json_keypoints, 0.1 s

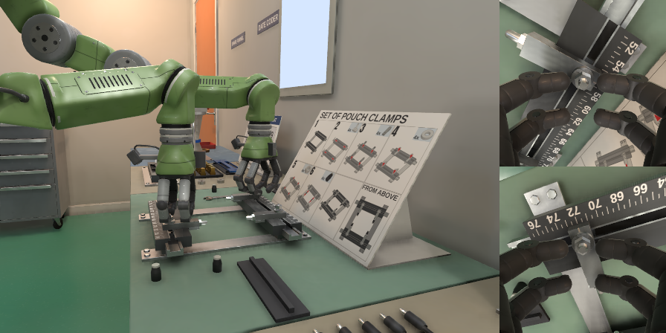R 402 -87 56, 0 0 -100, 28 96 0, 21, tips 19 -19 130, 18 19 131, -18 19 131, -18 -18 131. L 624 61 54, 0 0 -100, 88 48 0, 21, tips 18 19 131, 18 -19 131, -18 -19 130, -18 18 130. Base. Camera 323 -712 273, 33 93 -18, 94 -34 1
{"right": {"points": [402.0, -86.6, 176.3, 395.9, -106.7, 56.3, 407.6, -67.0, 56.2], "thumb": [18.5, -18.9, 130.5], "index": [18.4, 18.5, 130.6], "middle": [-18.4, 18.7, 130.8], "ring": [-18.4, -18.4, 130.8]}, "left": {"points": [624.1, 60.3, 173.7, 642.2, 70.4, 53.7, 605.7, 50.7, 53.7], "thumb": [18.4, 18.8, 130.6], "index": [18.4, -18.7, 130.6], "middle": [-18.4, -18.7, 130.4], "ring": [-18.4, 18.5, 130.4]}, "base": [0.0, 0.0, 0.000]}

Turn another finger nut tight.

{"right": {"points": [402.4, -78.0, 176.3, 406.2, -98.6, 56.4, 398.3, -58.1, 56.3], "thumb": [18.5, -18.8, 130.5], "index": [18.4, 18.9, 130.6], "middle": [-18.4, 19.0, 130.7], "ring": [-18.4, -18.5, 130.7]}, "left": {"points": [631.0, 65.8, 174.1, 642.1, 83.1, 54.0, 619.0, 48.6, 54.1], "thumb": [18.4, 19.4, 130.5], "index": [18.4, -18.5, 130.6], "middle": [-18.4, -17.9, 129.8], "ring": [-18.4, 18.0, 130.2]}}
